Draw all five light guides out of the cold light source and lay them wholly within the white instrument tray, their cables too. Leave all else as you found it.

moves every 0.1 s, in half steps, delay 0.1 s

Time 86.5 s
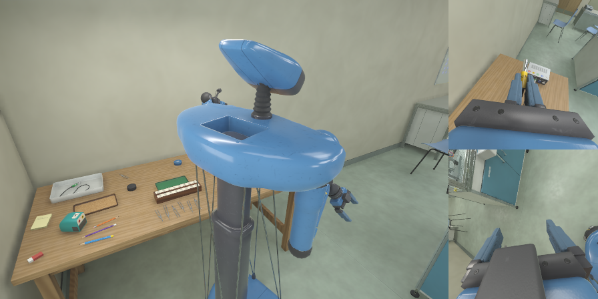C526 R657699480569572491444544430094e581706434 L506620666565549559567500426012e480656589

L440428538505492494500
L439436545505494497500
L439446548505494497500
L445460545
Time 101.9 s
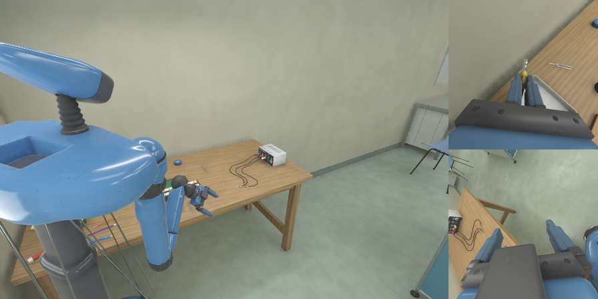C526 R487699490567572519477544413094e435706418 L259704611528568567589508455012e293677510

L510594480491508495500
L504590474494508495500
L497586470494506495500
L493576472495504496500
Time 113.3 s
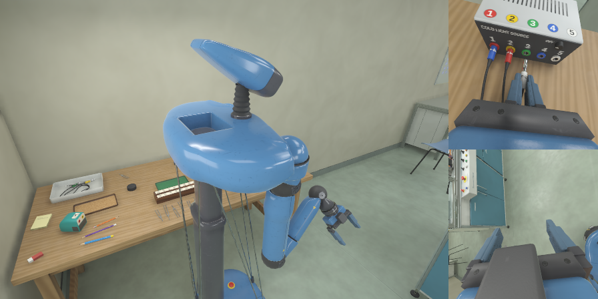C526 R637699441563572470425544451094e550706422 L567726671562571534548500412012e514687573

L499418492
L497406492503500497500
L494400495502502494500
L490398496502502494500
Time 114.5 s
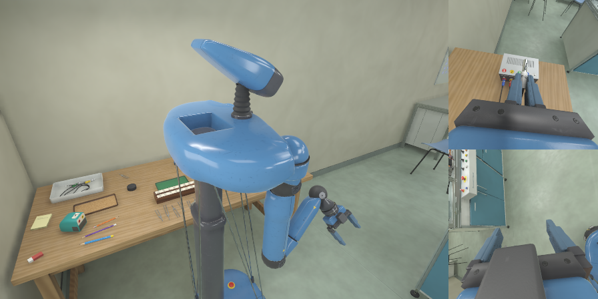C526 R637699441563572470425544451094e550706422 L563666670571560536545500411012e512677584

L491398495504502490500
L488398489505502491500
L485400484505502491500
L480400483505502491500
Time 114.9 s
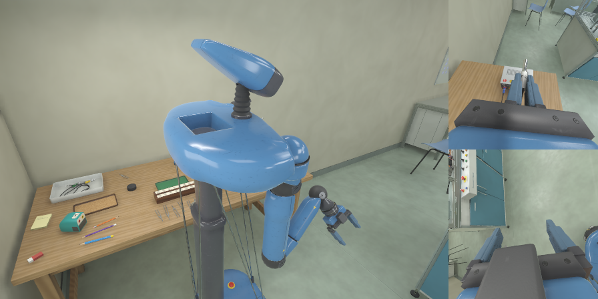C526 R637699441563572470425544451094e550706422 L561643669576554537544500410012e511669591

L477402487504502493500
L473402500502502491500
L473406516502502491500
L477414536504502493500
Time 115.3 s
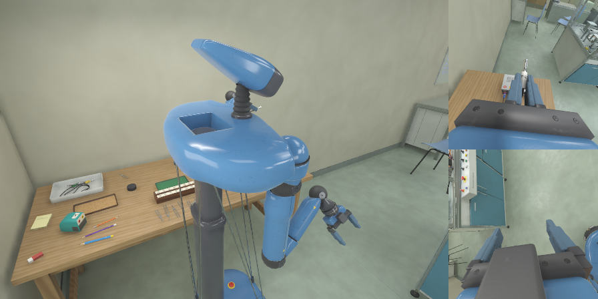C526 R637699441563572470425544451094e550706422 L555619667580547538543500410012e506655600

L479422551502500494500
L484438555501500496500
L488452550503500497500
L493464542
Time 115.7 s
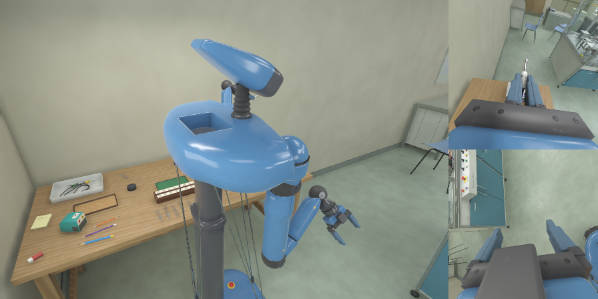C526 R637699441563572470425544451094e550706422 L551604677582544537541499409012e502639606

L495474533
L497486519501498498500
hold
hold
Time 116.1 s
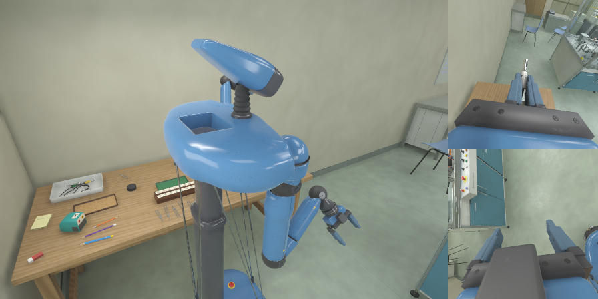C526 R637699441563572470425544451094e550706422 L550599683582542538542500409012e502634608

hold
L500500500
hold
hold
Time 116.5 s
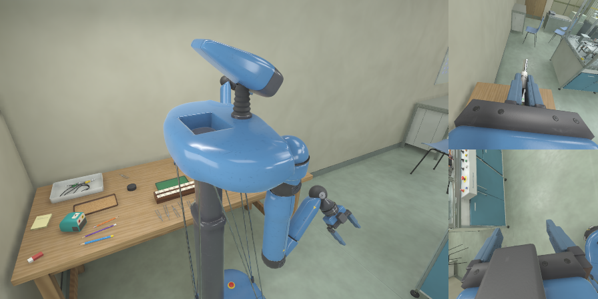C526 R637699441563572470425544451094e550706422 L550599683582542538542500409012e502634608

hold
hold
hold
hold
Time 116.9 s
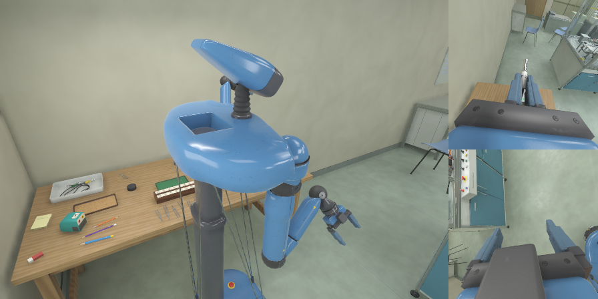C526 R637699441563572470425544451094e550706422 L550599683582542538542500409012e502634608

hold
hold
hold
hold
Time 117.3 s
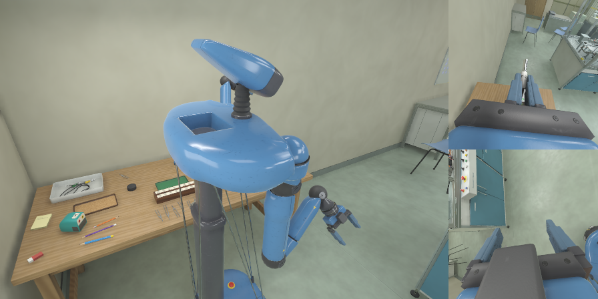C526 R637699441563572470425544451094e550706422 L550599683582542538542500409012e502634608

hold
hold
hold
hold
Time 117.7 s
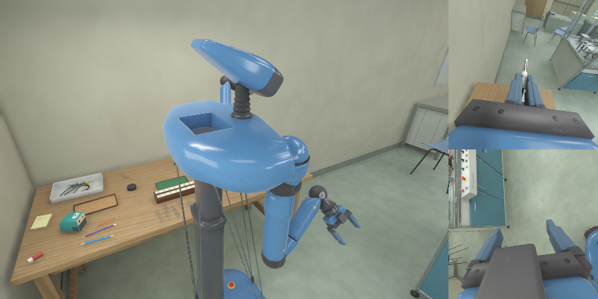C526 R637699441563572470425544451094e550706422 L550599683582542538542500409012e502634608

hold
hold
hold
hold
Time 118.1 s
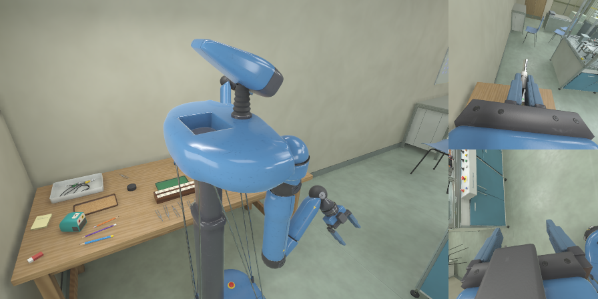C526 R637699441563572470425544451094e550706422 L550599683582542538542500409012e502634608

hold
hold
hold
hold
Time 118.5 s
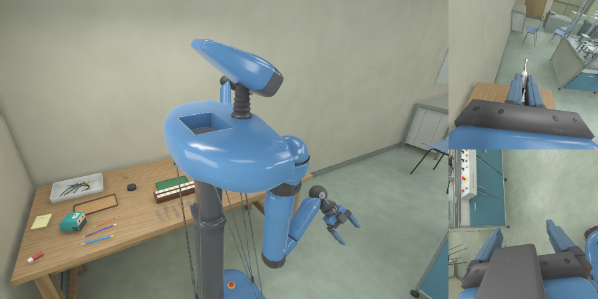C526 R637699441563572470425544451094e550706422 L550599683582542538542500409012e502634608

hold
hold
hold
hold
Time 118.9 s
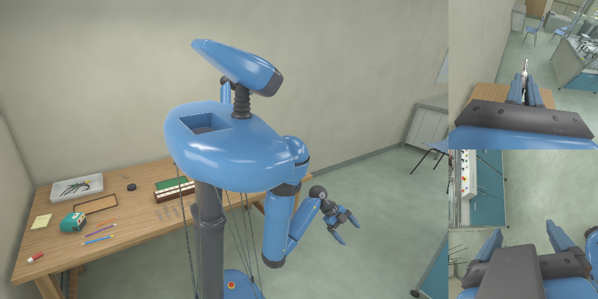C526 R637699441563572470425544451094e550706422 L550599683582542538542500409012e502634608

hold
hold
hold
hold
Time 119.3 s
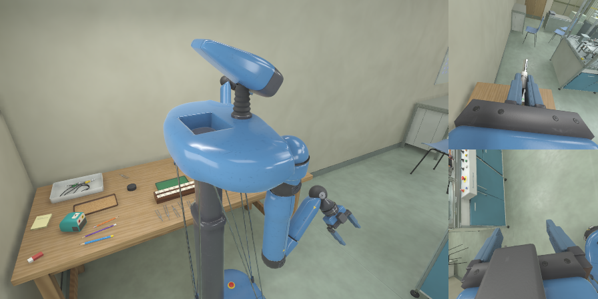C526 R637699441563572470425544451094e550706422 L550599683582542538542500409012e502634608

hold
hold
hold
hold
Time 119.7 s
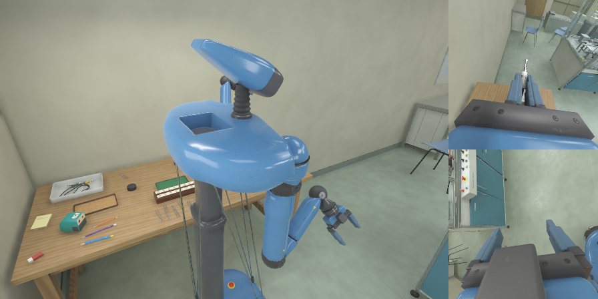C526 R637699441563572470425544451094e550706422 L550599683582542538542500409012e502634608

hold
B497501502
B493504506
B489506510
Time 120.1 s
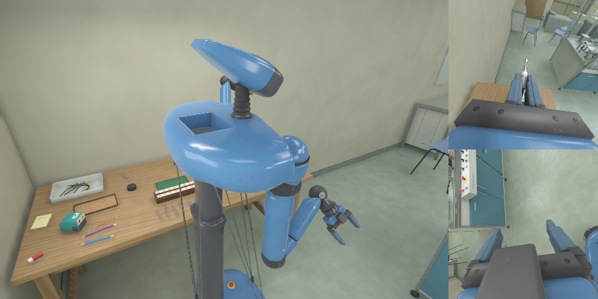C526 R637699442563572470425544450094e550706422 L549599683582542538542500409012e501634608

B484509514
B479511518
B476513521
B472514524
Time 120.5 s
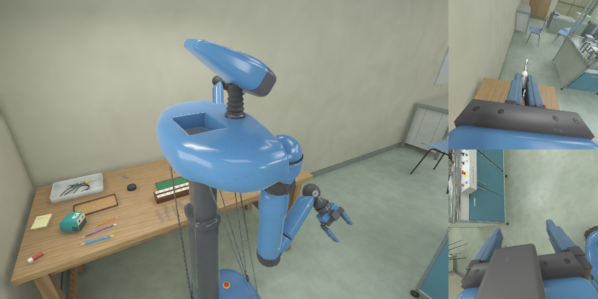C526 R629699448564572473428544447094e541706424 L529599685580542542547500412012e482634607

B468516527
B465518530
B462520533
B458521535
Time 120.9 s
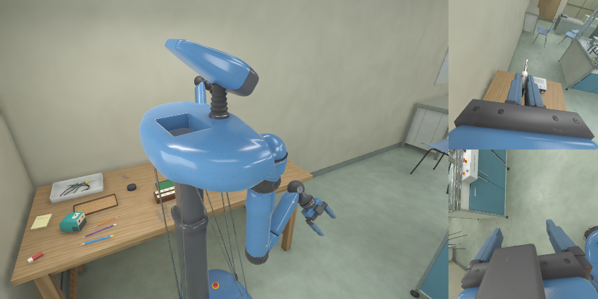C526 R616699457566572478432544442094e531706426 L499599686577542548553500415012e460634605

B456522538
B454523539
B452523541
B451524541
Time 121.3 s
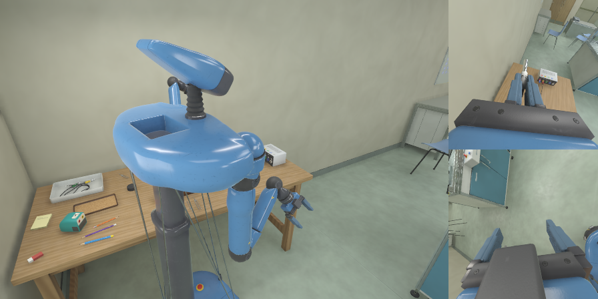C526 R593699469568572486439544434094e513706429 L451599683571542557563500422012e422634598

B451524542
B451525543
B451524543
B451524542
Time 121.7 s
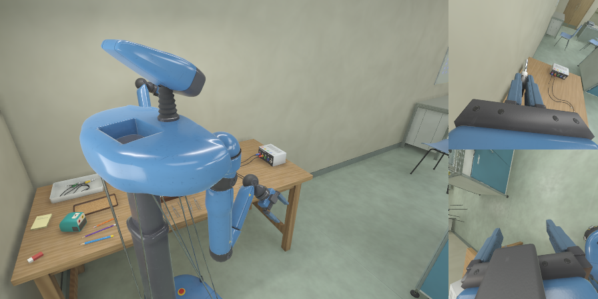C526 R567699479569572495448544427094e493706429 L398599673563542565572500431012e381634585

B452524541
B454523539
B456522538
B458521537
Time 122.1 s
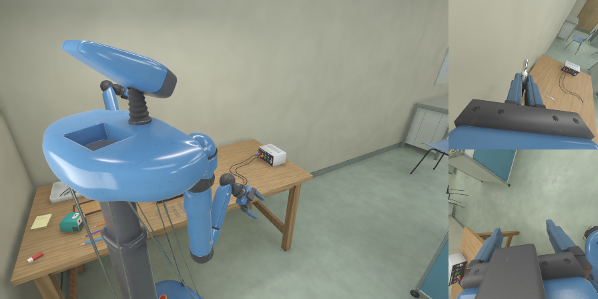C526 R541698486570572503458544421094e474706427 L349599657554542573580500440012e343634567

B460520534
B463519531
B467517528
B471515526
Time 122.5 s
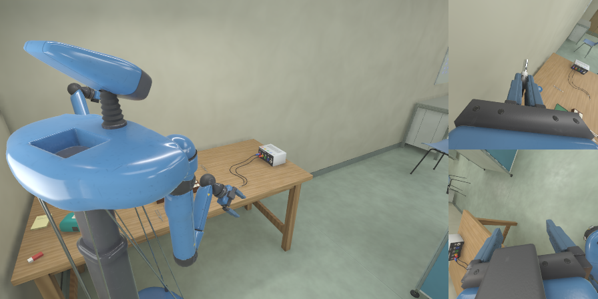C526 R518698488569572511467544417094e458706423 L309599638546542578586500449012e313634549

B474513523
B478512519
B483510515
B487507511
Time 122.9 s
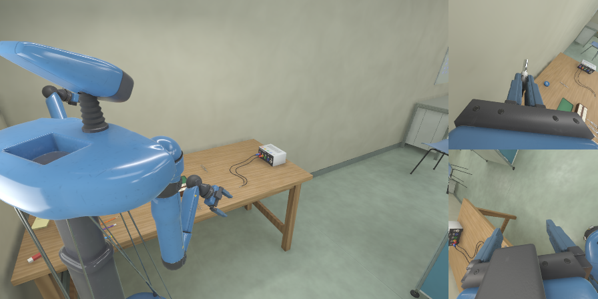C526 R503698489568572516473545415094e448706419 L284599623540542581590500455012e294634535

B491504507
B496502504
hold
hold
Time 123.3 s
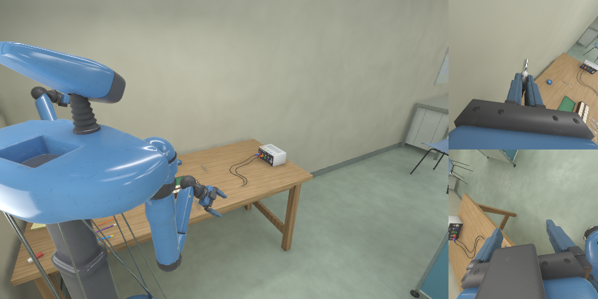C526 R498698489567572517475545414094e444706418 L275599618538542582591500458012e288634529

hold
hold
hold
hold
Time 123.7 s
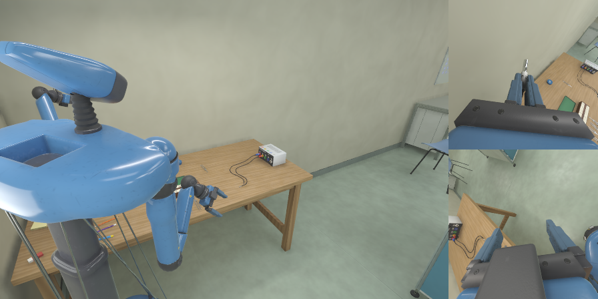C526 R498699489567572517475544414094e444706418 L276599618538542582591500458012e288634530

hold
hold
hold
hold
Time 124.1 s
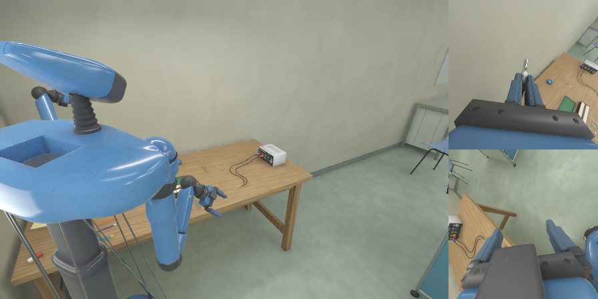C526 R498699489567572517475544414094e444706418 L276599618538542582591500458012e288634529

hold
hold
hold
hold
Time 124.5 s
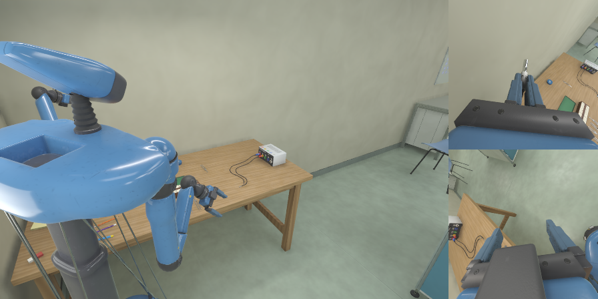C526 R498699489567572517475544414094e444706418 L276599618538542582591500458012e288634529

hold
hold
hold
hold
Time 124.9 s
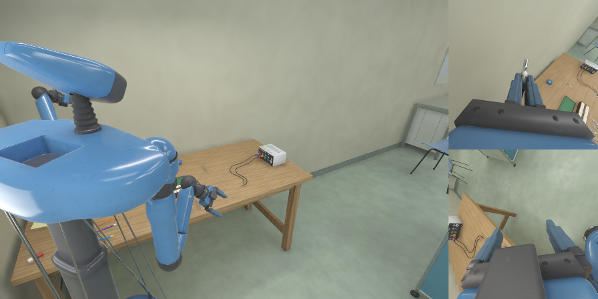C526 R498699489567572517475544414094e444706418 L276599618538542582591500458012e288634529

hold
hold
hold
hold
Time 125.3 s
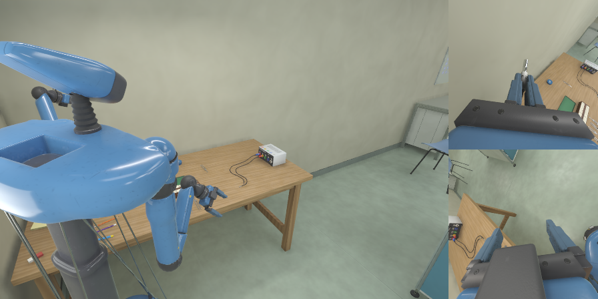C526 R498699489567572517475544414094e444706418 L276599618538542582591500458012e288634529

hold
hold
hold
hold
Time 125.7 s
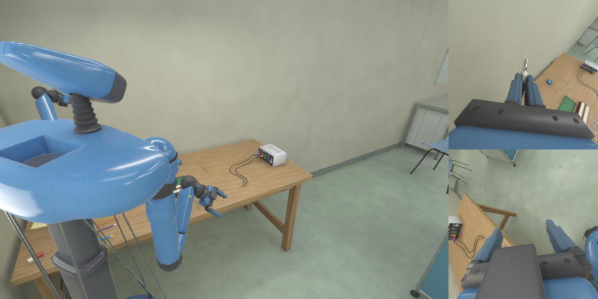C526 R498699489567572517475544414094e444706418 L276599618538542582591500458012e288634529

hold
hold
hold
hold
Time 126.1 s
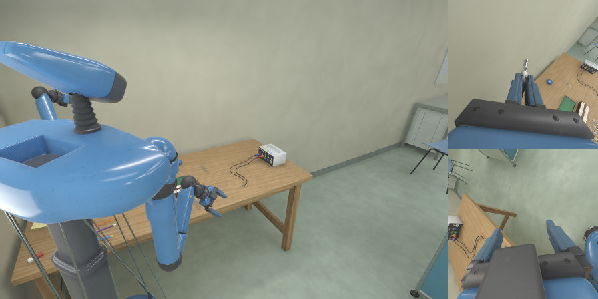C526 R498699489567572517475544414094e444706418 L276599618538542582591500458012e288634529

hold
hold
hold
hold
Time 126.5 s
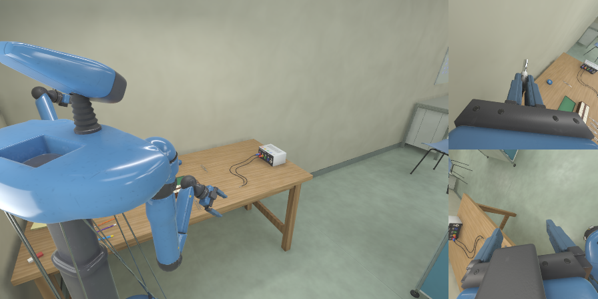C526 R498699489567572517475544414094e444706418 L276599618538542582591500458012e288634529

hold
hold
hold
hold
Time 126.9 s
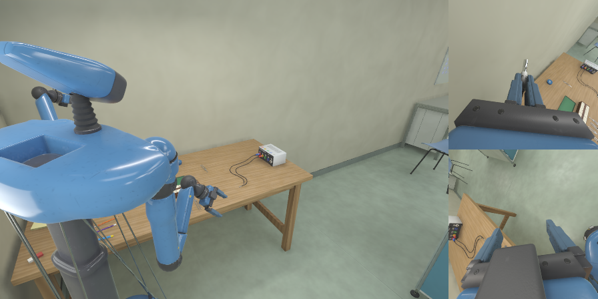C526 R498699489567572517475544414094e444706418 L276599618538542582591500458012e288634529

hold
hold
hold
hold
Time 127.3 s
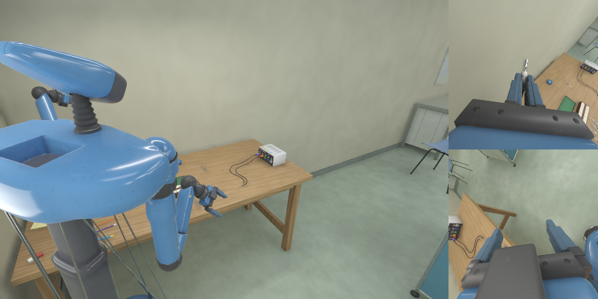C526 R498699489567572517475544414094e444706418 L276599618538542582591500458012e288634529

hold
hold
hold
hold
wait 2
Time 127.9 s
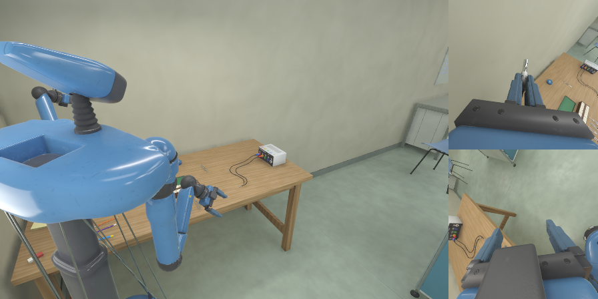C526 R498699489567572517475544414094e444706418 L276599618538542582591500458012e288634529

hold
L501516508
L503534518499502502500
L503552524497504503500
L503566524495506503500
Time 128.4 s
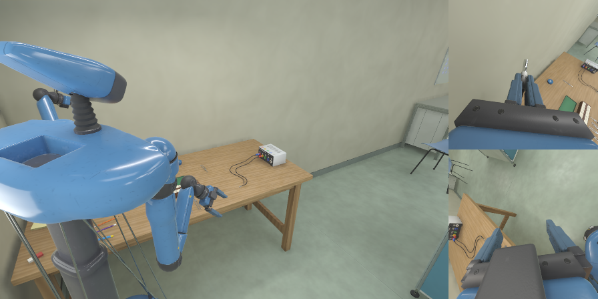C526 R498699489567572517475544414094e444706418 L276604621539543581590500457012e289637530

L498582517493506505500
L492590506495506506500
L485594490495506506500
L479592479495504506500
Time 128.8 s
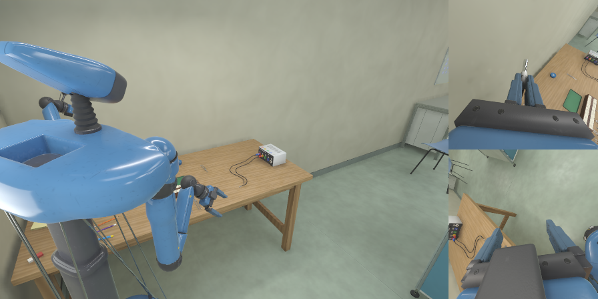C526 R498699489567572517475544414094e444706418 L275620624541548578588501453012e291642529

L473590471495504506500
L470586468495504506500
L463586473498502506500
L459586480498500506500
